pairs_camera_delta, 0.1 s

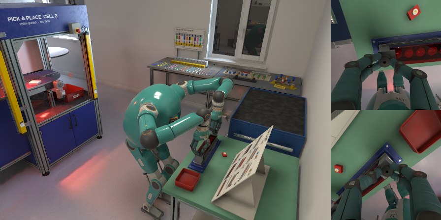R 190 229 1235, 0 89 46, -94 16 -31, 17, tips 0 -17 144, 12 17 146, -12 17 146. L 316 129 1436, -1 89 46, -63 35 -70, 17, tips 0 16 144, 12 -17 146, -12 -18 145. Base. Camera 874, 1 -89 -46

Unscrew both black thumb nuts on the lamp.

R: position x=-1 y=+0 z=+1 rotation rx=-0.1 ry=-25.2 rz=-13.3 grip=-15 thumb thumb_x=+0 thumb_y=+25 thumb_z=-13 index index_x=+0 index_y=-20 index_z=-8 middle middle_x=+0 middle_y=-20 middle_z=-8 | L: position x=+2 y=-1 z=+1 rotation rx=+0.4 ry=-25.3 rz=-13.2 grip=-15 thumb thumb_x=+0 thumb_y=-26 thumb_z=-13 index index_x=+0 index_y=+20 index_z=-8 middle middle_x=+0 middle_y=+19 middle_z=-8 | base forward=+0 left=+0 turn_left=+0.0
